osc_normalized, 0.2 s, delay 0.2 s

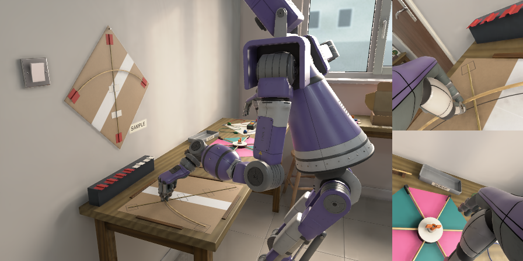R 335 -484 195, 0 0 -100, 89 -45 0, 96, tips 15 -12 123, 21 106 124, 4 106 125, -13 107 122. L 429 256 25, 16 15 -98, -52 -83 -21, 0, tips 15 -40 124, 16 -54 126, 6 -45 65, -11 -42 57. Base. Camera -157 1078 561, 46 -85 -27, -88 -47 -2

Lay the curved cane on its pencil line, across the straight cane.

[0.000, 0.000, 0.000, 0.000, 0.000, 0.000, -1.00, 0.000, 0.000, 0.000, 0.000, 0.000, 0.000, 0.000, 0.000, 0.000, 0.000, 0.000, 0.000, -0.002, 0.002, -0.012, 0.000, 0.000, 0.000, 1.00, 0.000, 0.018, 0.013, -0.005, -0.013, 0.010, 0.000, 0.000, 0.000, 0.000, 0.000, 0.000, 0.000, 0.000, 0.000]
